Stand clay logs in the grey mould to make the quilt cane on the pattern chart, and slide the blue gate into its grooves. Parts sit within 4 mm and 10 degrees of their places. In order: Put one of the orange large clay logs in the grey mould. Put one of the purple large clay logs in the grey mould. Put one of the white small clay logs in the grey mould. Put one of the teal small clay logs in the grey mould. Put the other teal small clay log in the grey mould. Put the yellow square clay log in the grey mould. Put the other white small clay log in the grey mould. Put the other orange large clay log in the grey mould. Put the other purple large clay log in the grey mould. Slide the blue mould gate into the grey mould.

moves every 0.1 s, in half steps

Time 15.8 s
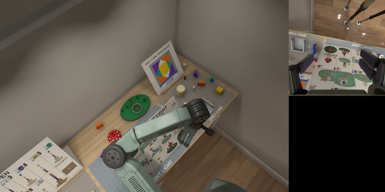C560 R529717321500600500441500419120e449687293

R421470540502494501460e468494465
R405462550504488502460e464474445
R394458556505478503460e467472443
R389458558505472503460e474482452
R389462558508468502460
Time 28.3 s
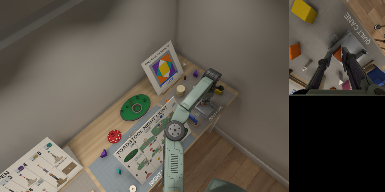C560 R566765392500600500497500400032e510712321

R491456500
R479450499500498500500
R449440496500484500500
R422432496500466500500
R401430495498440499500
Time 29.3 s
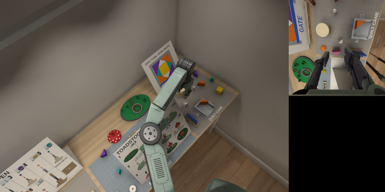C560 R527736389500600499579499438045e483696315

R388460480497412501500
R389466474497414501500e426482465
R391474468497416501500
R392482462497416501500
R393488451499416502500
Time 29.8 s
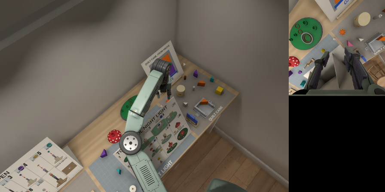C560 R498729382501600499599499510045e463690304

R398496445498418504500
R401506438496416503500
R402514431497416501500
R406520427499418502500
R410522424499418502500
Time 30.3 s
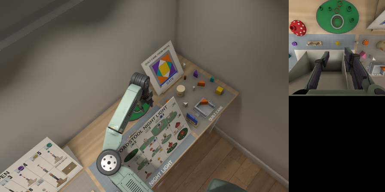C560 R473732365500600499567501574045e442686285

R412524423497418501500
R411526422497420501500e438518415
R410526424497420501500e443524415
R411526427500422500500e455512412
R413524428499422502500e468496409
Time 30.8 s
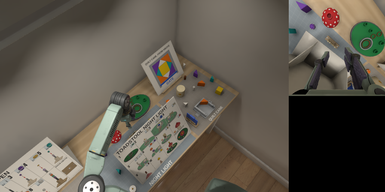C560 R450738346500600499503501600045e428688262

R411522427499422502500e473500412
R409524426499422502500e470520413
R408526428500424500500e474526415
R412526429500426500500e483516419
R408528428499424502500e491506421
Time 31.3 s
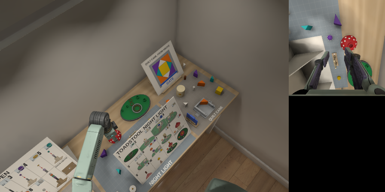C560 R427745327500600499439501579045e421691240

R411536431499426502500
R416544434500430500500
R434552449502444501500
R450558461502458501500
R473550478499480502500
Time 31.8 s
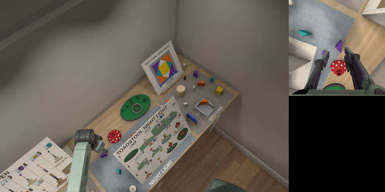C560 R409757314500600500408500539045e420694224

R485538489
R496520498
R500508500500500500500
hold
hold
R499518502
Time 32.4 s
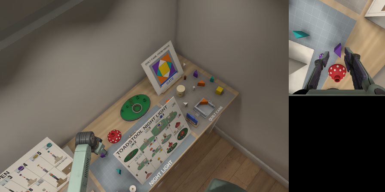C560 R408761313500600500408500538045e419696223

R498538504
R498542504
R499530502
R500516500
hold
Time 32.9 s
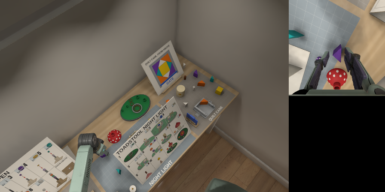C560 R408769314500600500408500538045e418700224

hold
hold
R500500500500500500470
hold
hold
hold
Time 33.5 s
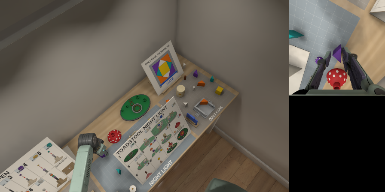C560 R408769314500600500408500538031e418700224

hold
hold
hold
hold
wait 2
R504474502
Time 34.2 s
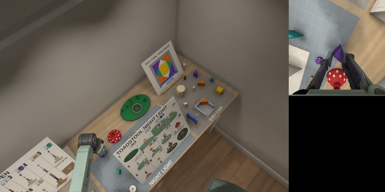C560 R408769314500600500408500538024e418700224

R508446506500502500500
R522416519500512500500
R538402536500524500500
R557408552500540500500e508470548
R572422563500554500500
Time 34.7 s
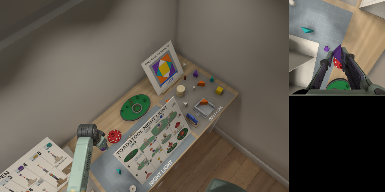C560 R415749320500600500415500553024e420691230

R581438572500560500500
R586450576500560500500
R593458579500562500500
R593462579500560500500
R592464577500558500500
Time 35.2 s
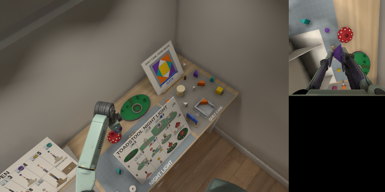C560 R438736339500600500454500589024e424687251

R596466578500560500500
R596468577502558501500
R599470576503558499500e542500593
R598470573502556501500e548504591
R599472571500556500500
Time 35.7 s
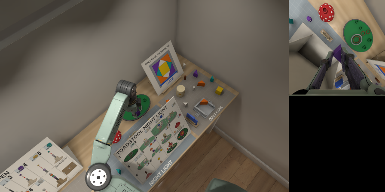C560 R463727359500600500505500600024e435686275

R602472570500556500500
R605474572502556501500
R607478568502556501500
R608484562502554501500
R612492553503554499500
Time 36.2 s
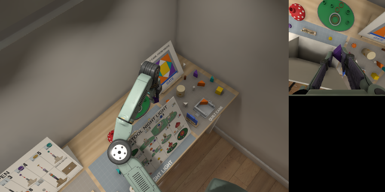C560 R490721376499600500552501586024e455686297

R619500548503554499500
R620510537500552500500
R621518529500552500500
R620528517502552501500
R620536508503552499500
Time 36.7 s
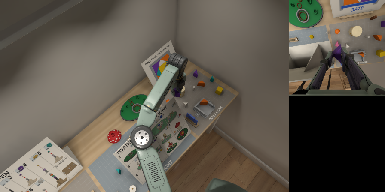C560 R521724384499600500585501552024e477689310

R617546500501552498500
R616556498501552498500
R606568495500550500500
R596580494500548500500
R571584496500540500500
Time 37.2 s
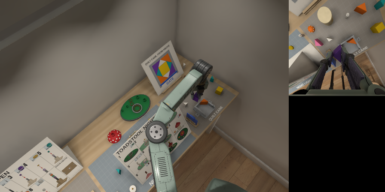C560 R549739383499600500600501510024e491697317

R547580498501528498500
R522564500501514498500
R510544498
R502522501
hold
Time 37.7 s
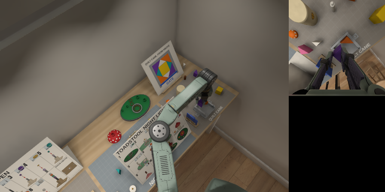C560 R556754383500600500600500496024e493704319

R500500500
hold
R500502500
R500518500
R498538499
R498550499
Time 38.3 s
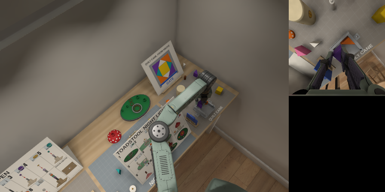C560 R556759383500600500600500496024e492706319

R500550500
R500540500
R500526500
R499512502
hold
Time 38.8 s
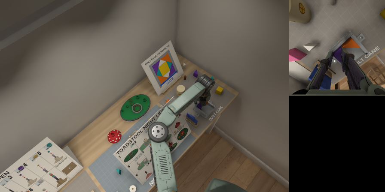C560 R556767383500600500600500497024e491710320

R500500500
hold
R500500500500500500510
R500500500500500500507
hold
hold
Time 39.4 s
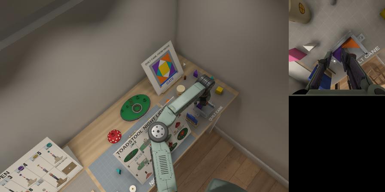C560 R556767383500600500600500496031e491710320

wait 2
R500486500500500500506
R500470500
R500464500
R498466499498496499500
R495458497492484503500
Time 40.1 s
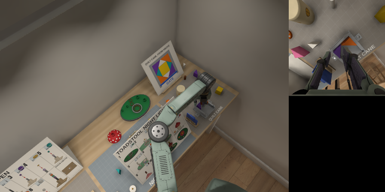C560 R556760383500600500600500497037e492707319

R491448496484466506500
R481446489474444512500
R468454487470426517500
R459478494476416522500
R455500507487416523500
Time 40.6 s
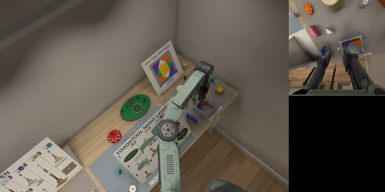C560 R550749381495598479588514545037e503703319

R451514519500416520500
R452518526512418517500
R452522526525418512500
R458526524533420505500
R469532514533434500500e396500482
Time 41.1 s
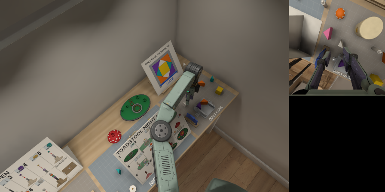C560 R538754387497599488533512594037e491702318

R486536507526452497500
R498532504513474495500
R499522502505490498500
R499512502
R500504500
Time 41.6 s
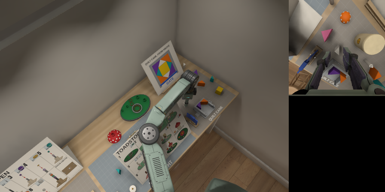C560 R536761388500600500510500599037e481704316

hold
hold
hold
R504506497498502499500e504492500
R509514495498504499500e510478498
R513522495497504501500e516468494
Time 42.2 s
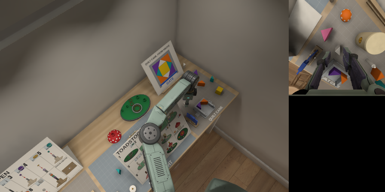C560 R537763387500600499512501599037e482703316

R511526496499504502500e520460494
R504526497500502500500e520456492
R496522500e518458491
R488514506501498498500e516460490
R488508507503496499500e513466491
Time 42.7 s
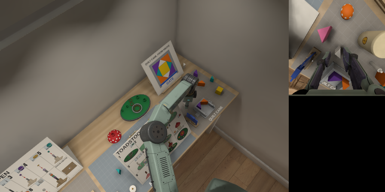C560 R537768388500600499513501599037e487692314

R491504505e507482494
Re502494496
hold
hold
R500500500500500500472
hold
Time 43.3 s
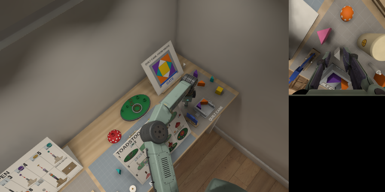C560 R536769388500600500512500599036e487690314

hold
hold
hold
hold
hold
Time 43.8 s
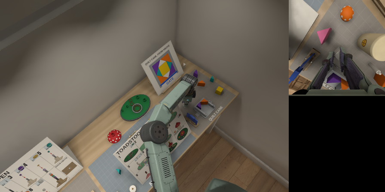C560 R536769388500600500512500599016e487690314

hold
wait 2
R500488500
R500474500500502500500e495498497
R500458500500514500500e488500497
R501450498500532500500e488508503
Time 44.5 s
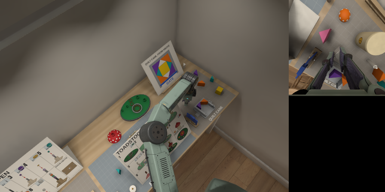C560 R536763388500600500518500598016e486690313

R503442499500554500500e492506503
R504442500500570500500e499502502
R509444500500578500500e500510504
R512446499500578500500e506510507
R524456496499580502500
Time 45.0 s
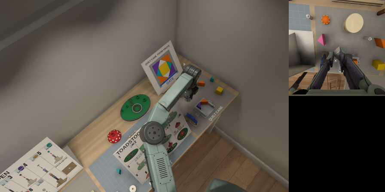C560 R538748388500600500573499569016e485692314

R537466493499582502500
R551484491500582500500
R555494491500580500500
R558500490500580500500
R558500490500580500500
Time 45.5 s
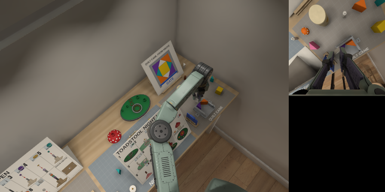C560 R551745385500600500600500503016e493693316

R557500492500578500500
R557502492500580500500
R553514492500580500500
R541526493501576498500
R528536493501564498500
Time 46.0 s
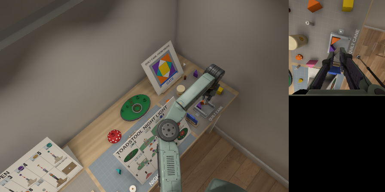C560 R564748383500600500579500438016e502697318

R514538498500546500500
R504530500500524500500
R503522499
R500512500
R500504500
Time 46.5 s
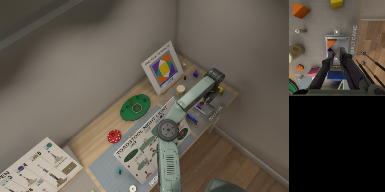C560 R565754383500600500569500427016e502700319

hold
hold
R500518500
R500538500
R499552502
R500552500
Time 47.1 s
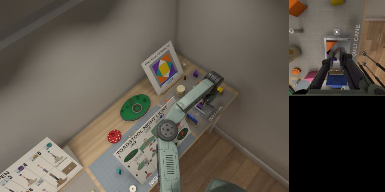C560 R565762383500600500569500427016e501703319

R500542500
R500526500
hold
R500504500
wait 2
R500500500500500500510
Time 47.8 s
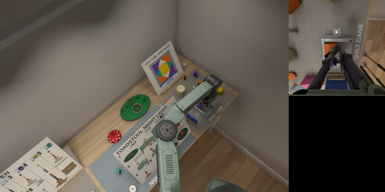C560 R565767383500600500569500427016e500706320

R500500500500500500507
hold
hold
R500490500
R500474500
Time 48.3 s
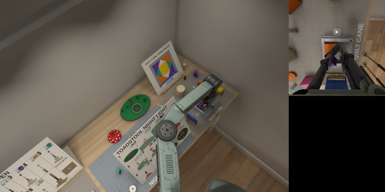C560 R565766383500600500569500427024e500706320

R500470500
R500482500
hold
hold
hold
R496500503500500500538
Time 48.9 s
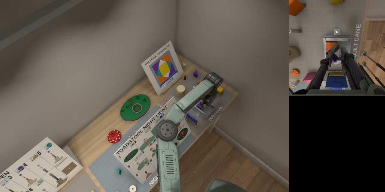C560 R565762383500600500569500427024e500704320

R492500507
R488500512
R488500512
R490500511
R491502509
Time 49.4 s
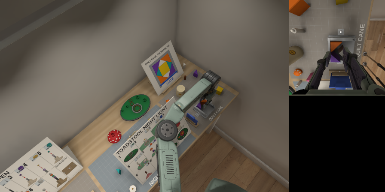C560 R562762385500600500569500427040e500704320

R495502506
R496500503
hold
hold
R500522500
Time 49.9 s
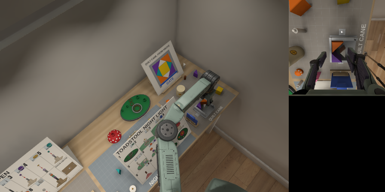C560 R562762386500600500569500427062e500704320

R500544500
R500554500
R500546500
R500532500
R497516501
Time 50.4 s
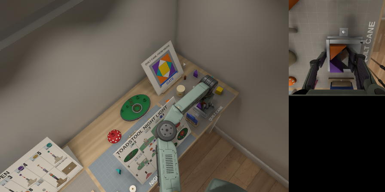C560 R562773386500600500569500427062e500709321

R492506507
R487502514
R482500518
R482500518
R486500516
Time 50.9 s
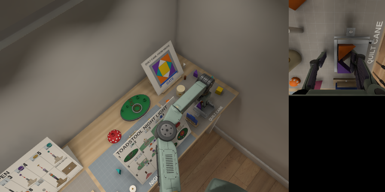C560 R558774390500600500569500427062e500710321

R490500511
R495500506
hold
hold
R501496498
R502488496
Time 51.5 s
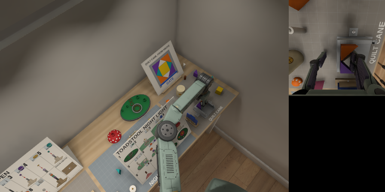C560 R557773391500600500569500427062e500711321

R504472495
R504460497
R503452499
R500456500
R500472500
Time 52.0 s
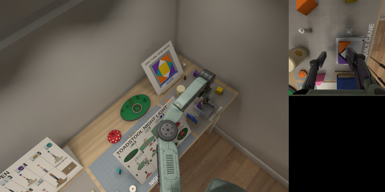C560 R558763390500600500569500427062e501706320

R500490500
hold
R500500500
R498496499500500500476
R496476494
R491450482500502500500
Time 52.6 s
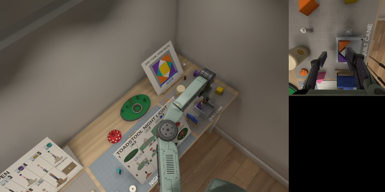C560 R558761390500600500569500427055e501705320

R479428457502508501500
R465420428502516501500
R451426406502528501500
R447438397502536501500
R441448390502540501500
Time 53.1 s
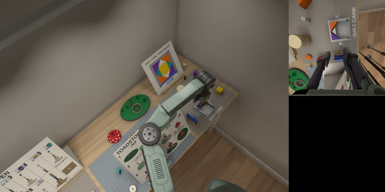C560 R548743371500600503555503416038e479691312

R439458391502540501500e398484449
R433466393501542503500e399500448
R424472395501542503500e399506441
R418476397501540503500
R416482402499540502500
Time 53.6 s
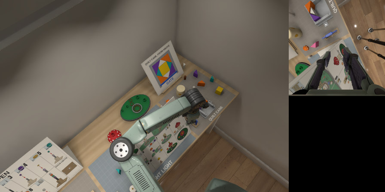C560 R530734345500600507522507403038e452689297

R412486405498540504500
R408490405498540504500e416510407
R407494407498538504500
R406496409498538504500
R401498411498540504500e432520382
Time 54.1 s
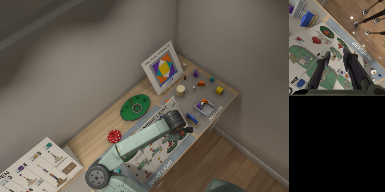C560 R507732321500600509487509401038e430694273

R400500413498540504500e441510363
R398500412496538505500e452500344
R398502412496538505500e469496332
R396504415496538503500e486502329
R394504416496538503500e499510329
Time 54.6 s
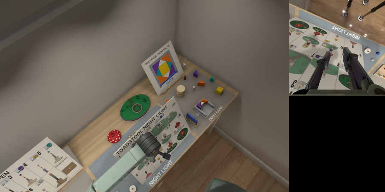C560 R481732299499600508455507411038e419696233

R392504420495538502500e518504331
R389506425495538502500e534498335
R387508431497536501500e545504353
R385510443499534497500e545510382
R380516472500528496500e528516427
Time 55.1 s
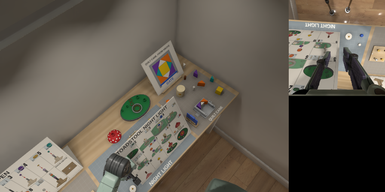C560 R453734281502600506429506430038e426698195

R382528502501522494500e513508468
R408558531502512496500e496506505
R433584543502504496500e483520523
R462596537e479536525
R484592525501500498500
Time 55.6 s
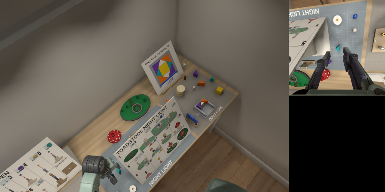C560 R431749287508600506423510437038e425703194

R498574514
R500550509
R500524504
hold
R500500500
